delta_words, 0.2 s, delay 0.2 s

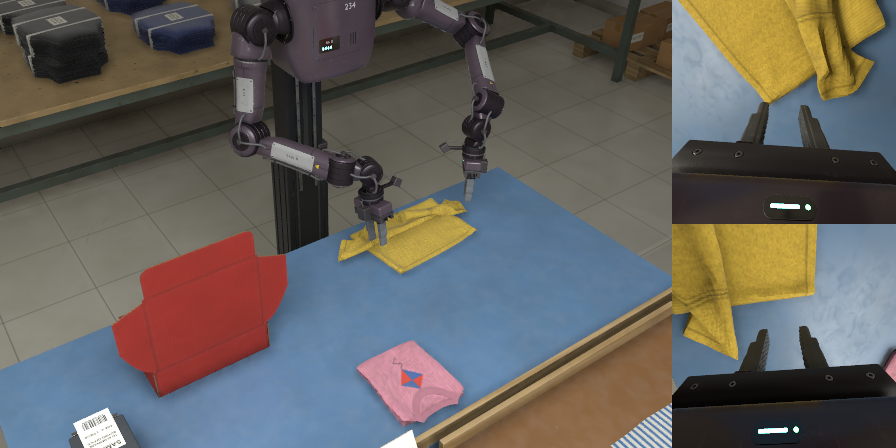R 106 1251 1613, 14 98 -15, 62 -20 -76, 36. L 388 1249 1823, -6 97 -23, 11 24 97, 36. Base. Camera 1350, -1 60 80, 100 1 0

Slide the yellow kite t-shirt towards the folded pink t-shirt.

R right 21 down 12 near 4 tipaway 3 ccw 1 tipleft 3 open 1 L left 1 down 13 near 14 tipaway 4 ccw 16 tipleft 1 B500500500
